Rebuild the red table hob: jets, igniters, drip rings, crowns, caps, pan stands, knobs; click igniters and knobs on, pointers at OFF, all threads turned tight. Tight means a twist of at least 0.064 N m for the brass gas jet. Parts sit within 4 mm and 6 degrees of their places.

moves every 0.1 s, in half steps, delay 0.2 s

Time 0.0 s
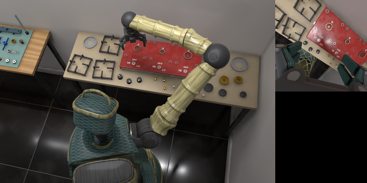C566 R463848477500600500599500514112e562777410

hold
B500500503
B500500512
R498500500 B500500523
B500500534
R496500500 B500500545
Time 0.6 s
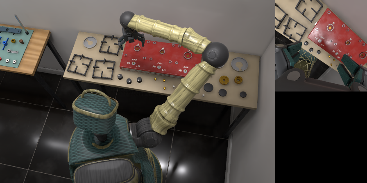C566 R458848478500600500598500517112e559777415

B500500554
R496500500 B500500561
B500500567
B500500573
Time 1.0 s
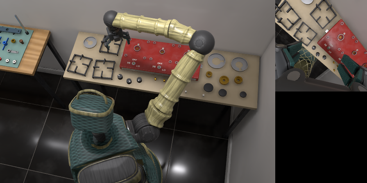C566 R432848481500600500594500533112e542777434

B500500576
R496498500 B500500576
R498498498 B500500576
B500500573
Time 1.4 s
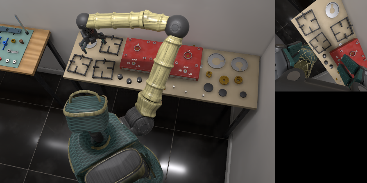C566 R395848477500600500584500554112e513777457

B500500569
B500500563
B500500556
B500500548
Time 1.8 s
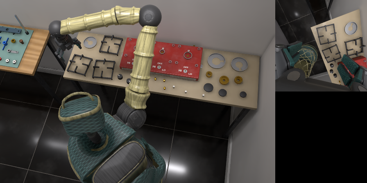C566 R363848466500600500571500570112e482777471

R502500500 B500500537
B500500527
B500500515
R504498500 B502500505
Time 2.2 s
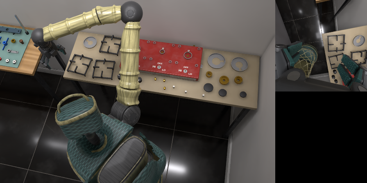C566 R346848457500600500562500578112e464777477

R504498500 B510500500
R500500502 B522500499
B534500499
B545500500
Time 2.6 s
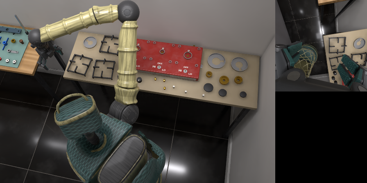C566 R343847459499600500561500579112e460777480

B553500500
B558500499
B561500499
B561500500
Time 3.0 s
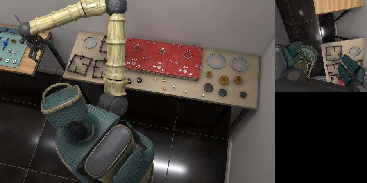C566 R324848473499600500561500579112e442777494

B557500500
B551500500
B543500500
B532500500
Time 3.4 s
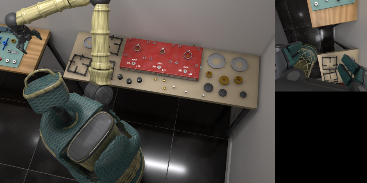C566 R304848489500600500561500579112e422777510

B519500500
hold
R504496494 B501500496
B500500490
